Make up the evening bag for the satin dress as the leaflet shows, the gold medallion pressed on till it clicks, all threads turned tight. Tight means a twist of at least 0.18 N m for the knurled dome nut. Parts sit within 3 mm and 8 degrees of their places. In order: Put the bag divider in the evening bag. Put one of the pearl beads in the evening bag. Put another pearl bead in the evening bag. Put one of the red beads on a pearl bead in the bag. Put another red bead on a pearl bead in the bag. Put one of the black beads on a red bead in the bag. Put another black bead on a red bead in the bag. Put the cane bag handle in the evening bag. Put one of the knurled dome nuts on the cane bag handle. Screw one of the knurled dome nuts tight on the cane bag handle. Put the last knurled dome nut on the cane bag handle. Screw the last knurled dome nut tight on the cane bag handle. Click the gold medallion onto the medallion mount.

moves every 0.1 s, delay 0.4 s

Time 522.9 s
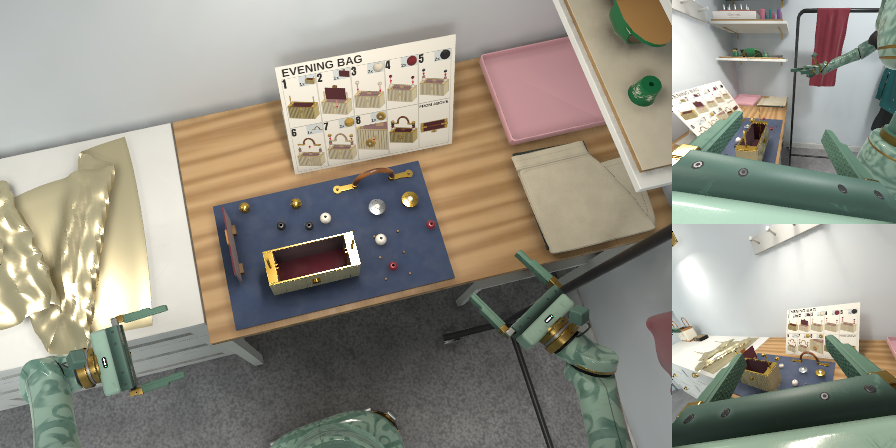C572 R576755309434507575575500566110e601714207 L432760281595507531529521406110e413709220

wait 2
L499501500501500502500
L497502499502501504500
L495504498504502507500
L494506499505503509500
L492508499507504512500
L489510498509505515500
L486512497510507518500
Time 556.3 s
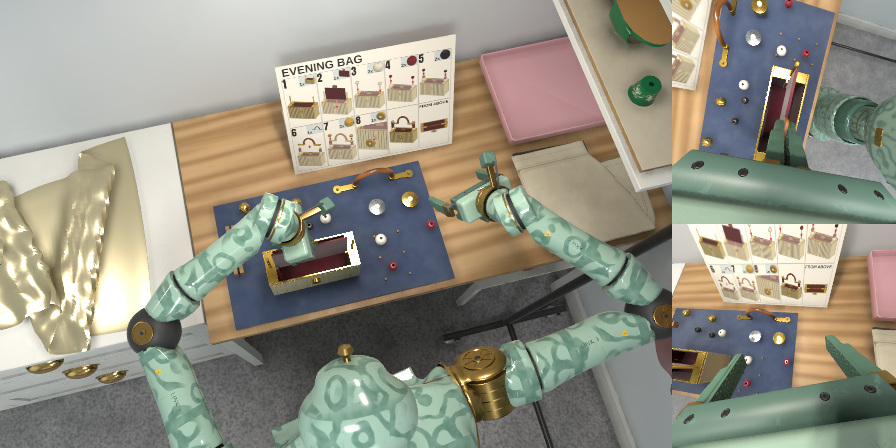C572 R568785363469579553586500551110e641748289 L491791333527596506524499403003e424756284

L500530499
L501532499
L501531499
L500527499
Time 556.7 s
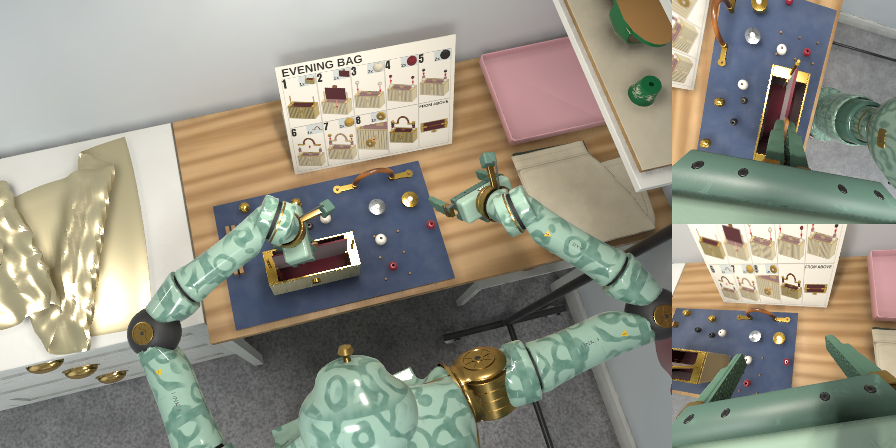C572 R568785363469579553586500551110e641748289 L491794333527596506524499403003e423758284

L500521499
L500514499
L500509499
L500505499
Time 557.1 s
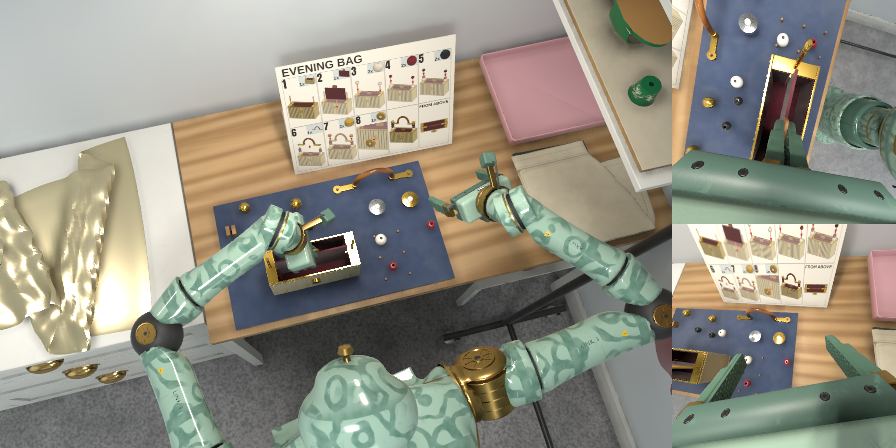C572 R568785363469579553586500551110e641748289 L491807333527596506524499403003e422766283

L500502499500500500521
hold
hold
hold
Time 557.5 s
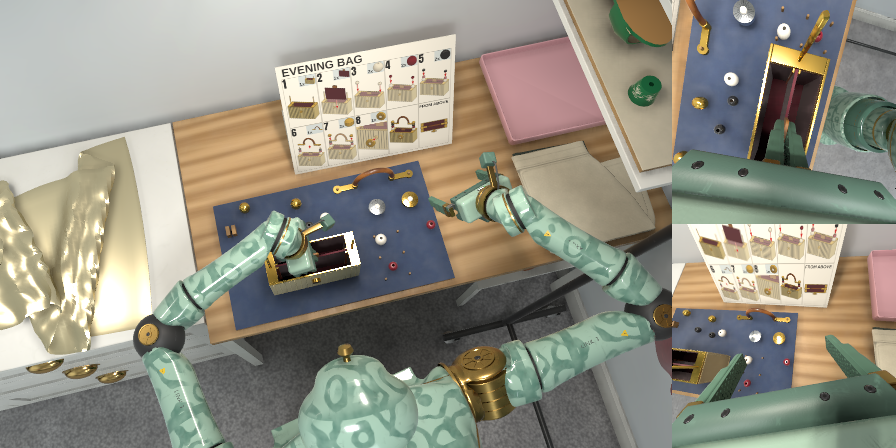C572 R568785363469579553586500551110e641748289 L491814333527596506524499403003e422770283

hold
hold
L498490499
L495479498500499500500
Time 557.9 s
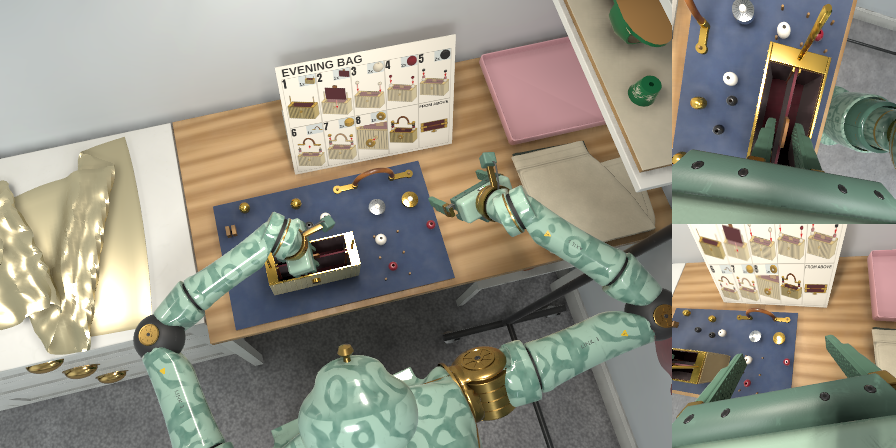C572 R568785363469579553586500551110e641748289 L491815333527596506524500403024e422771283

L493464498500498499500e495484498
L491456499501495499500
L488454499503490498500
L483461497504486496500
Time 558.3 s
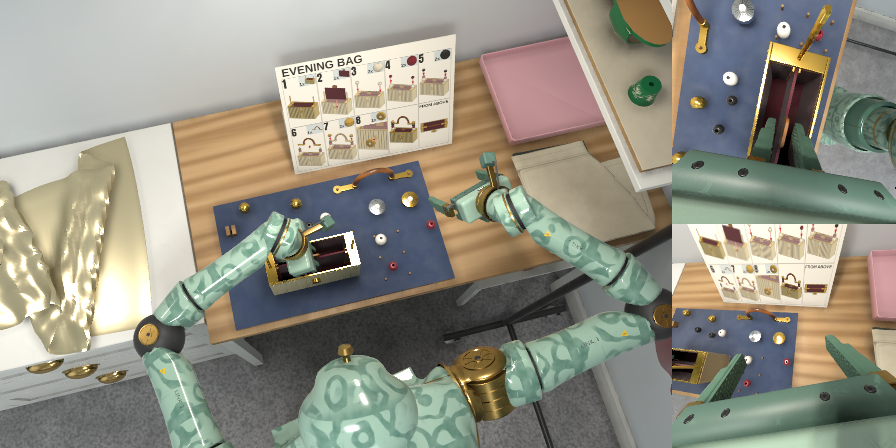C572 R568785363469579553586500551110e641748289 L491814333527596506524499403024e422770283

L474475495504483495500
L467488494504482495500
L463495493505482496500
L462496493505482496500
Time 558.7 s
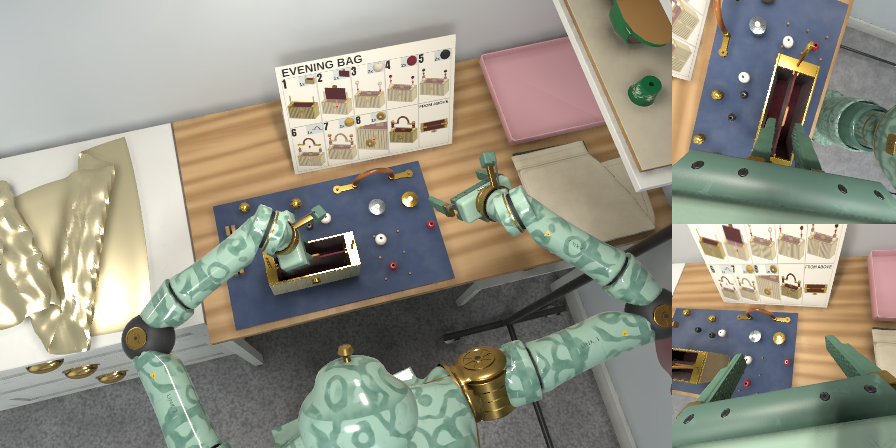C572 R568785363469579553586500551110e641748289 L487797333528596510531501405024e419762281

L462496493505482496500
L462496493504482495500
L462496492504482495500e477512470
L462496492505482496500
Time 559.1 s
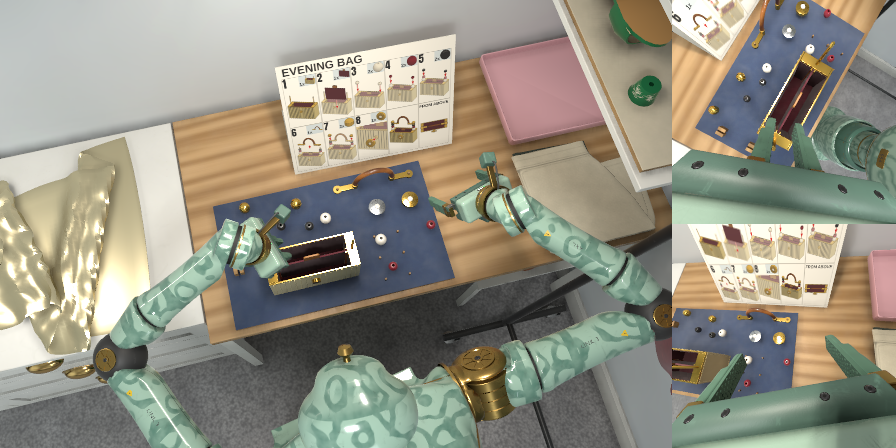C572 R567785363469579553586500551110e641748289 L474790330530592524554504416024e406763272

L461496493505482496500
L461496493505483496500
L461496492504482495500
L462496492504482495500
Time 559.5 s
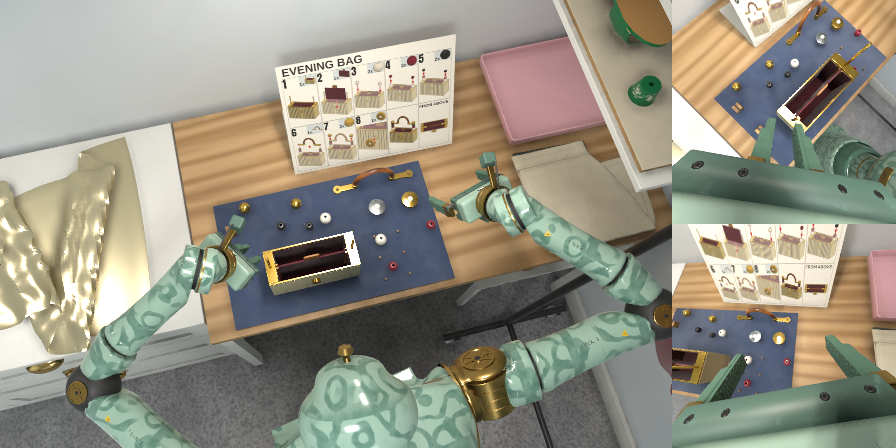C572 R568785363469579553586500551110e641748289 L458788328528588538575505434024e395767260

L462496493504483496500
L465496493504484497500
L473497494504488497500
L482498496503492498500
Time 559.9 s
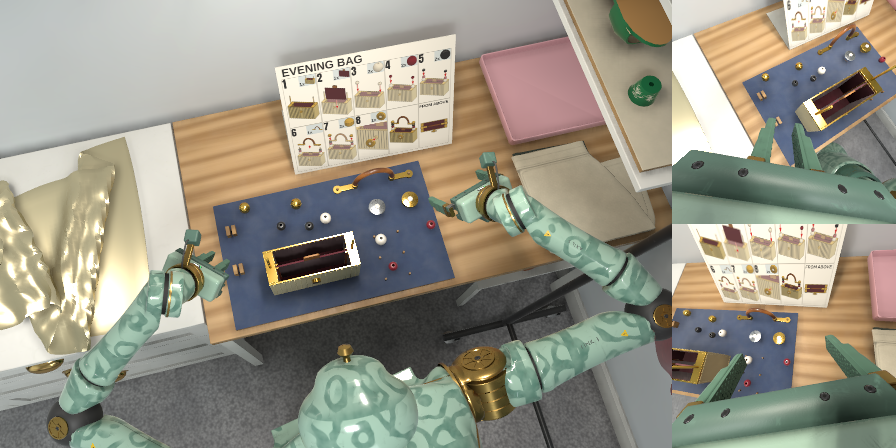C572 R568785363469579553586500551110e641748289 L442787324522583551590503456024e387771246

L490499498
L497499499500498500500
hold
hold
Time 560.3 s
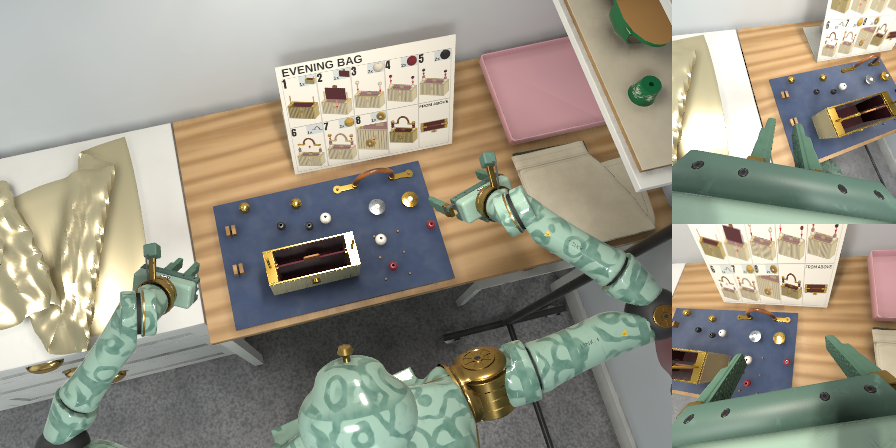C572 R568785363469579553586500551110e641748289 L428785322515579560597500476024e383772234

hold
R499502500
R498509501500499501500
R494518502499498501500e500514507
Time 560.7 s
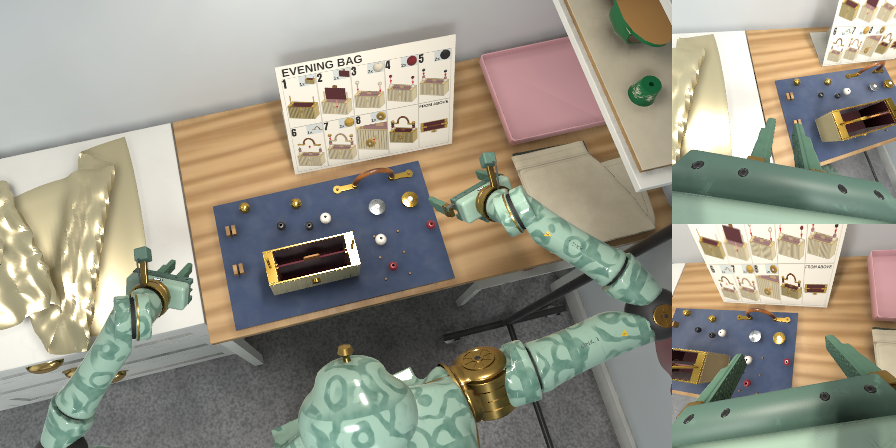C572 R568785363469579553586500551110e641748289 L425785321513578561598499481024e383772232

R489527502499497501500e499522512
R483535501499495502500e497527515
R476541499499492502500e495528518
R468543495499490501500 L500500500
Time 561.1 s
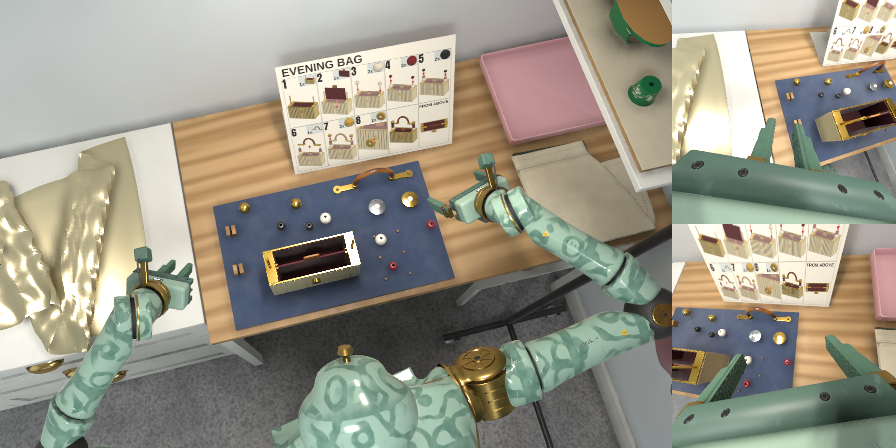C572 R567788364468579553586501551110e641749290 L425785321513578561598499480024e383772232

R462545491499488500500
R458543487500487500500e485526525
R458539483501486500500e484520523
R459532481502485499500e482516523
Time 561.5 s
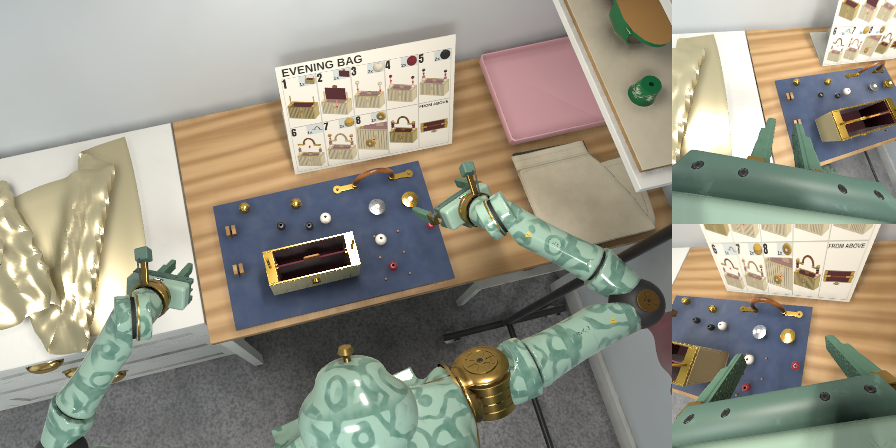C572 R559803364462579548581504559110e640759296 L425785321513578561598499480024e383772232

R464527481502486498500e483512521
R472520484502489499500e484508517
R481513488502492499500e490505511
R491507492
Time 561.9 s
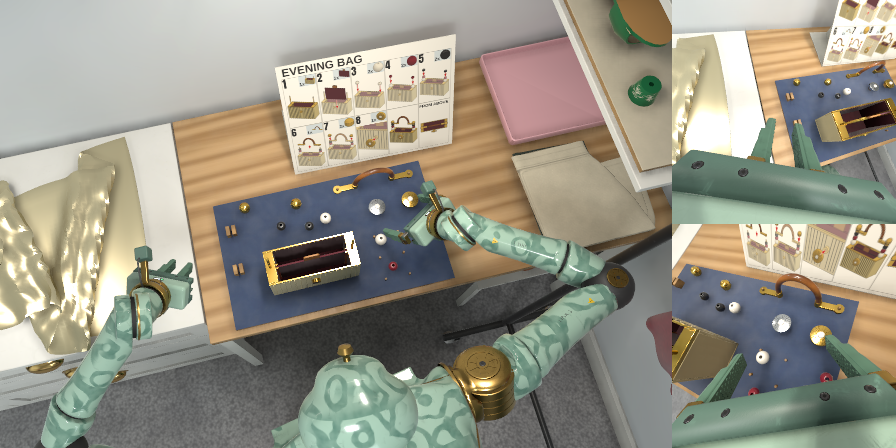C572 R541821359453579540568503573110e634770306 L425785321513578561598499480024e383772232

R497502496
hold
hold
hold
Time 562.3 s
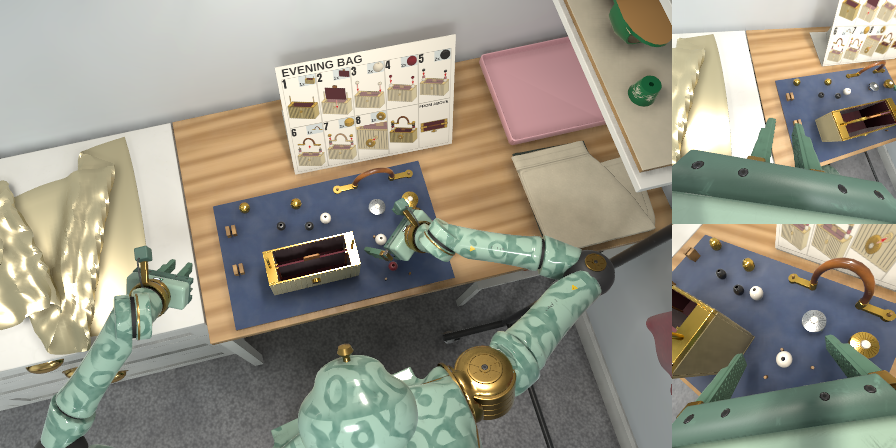C572 R531829353450579535557500582110e627775313 L425785321513578561598499480024e383772232

hold
hold
R500499501
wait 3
R501499499500499500460
R501499499500499500460
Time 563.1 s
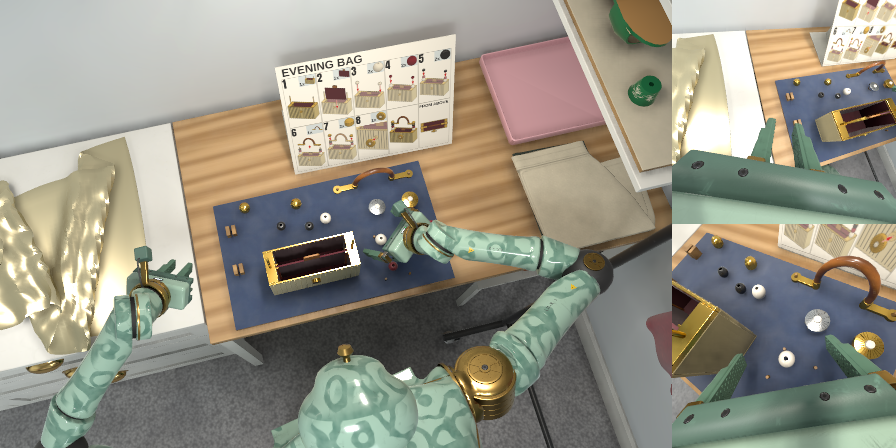C572 R530829353450579535557500582110e627775314 L425785321513578561598499480024e383772232

R500500500500500500460
R500500500500500500472
hold
hold
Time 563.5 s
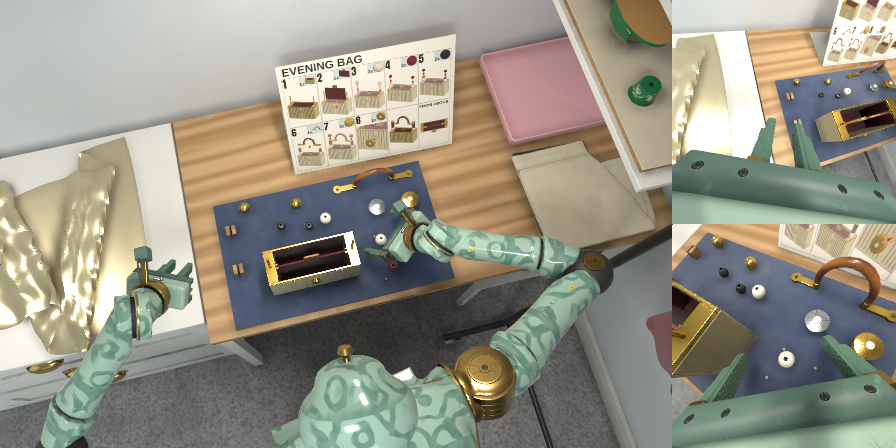C572 R531829353450579534556500583089e627775314 L425785321513578561598499480024e383772232

hold
hold
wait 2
R499506499500501501500
R499514498
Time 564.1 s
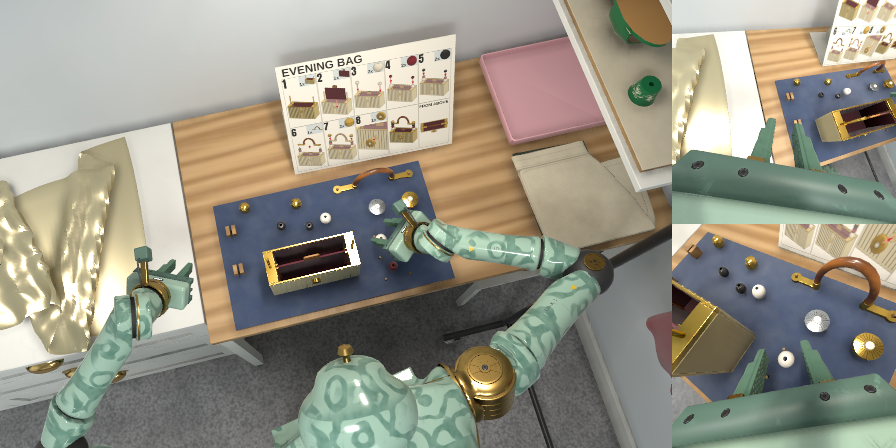C572 R531829353450579534556500583046e627775314 L425785321513578561598499480024e383772232

R500519497
R500519497
R500516498
R500511499
R500505500
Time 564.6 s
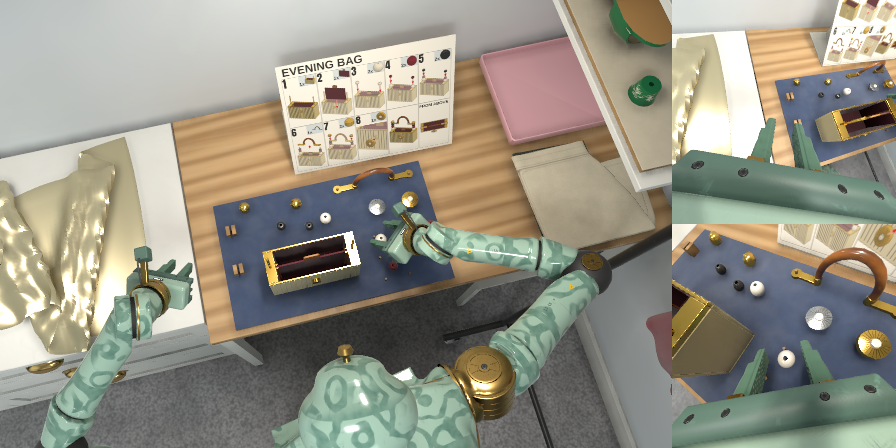C572 R530832353449579535557500582046e627776314 L425785321513578561598499480024e383772232

hold
hold
R500500499500500500460
R500500499500500500460
